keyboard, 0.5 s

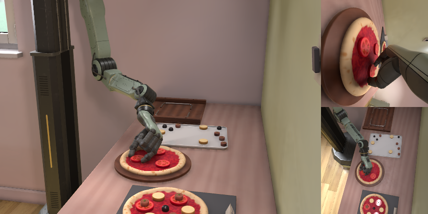R -78 567 1234, -51 70 -51, 71 0 -70, 28, tips 19 23 148, 20 87 150, 8 52 85, -13 49 75. Camera 1404, 0 30 96, 100 0 0

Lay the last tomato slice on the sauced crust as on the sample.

> r2 z4 thumb 0 -5 0 index 0 5 0
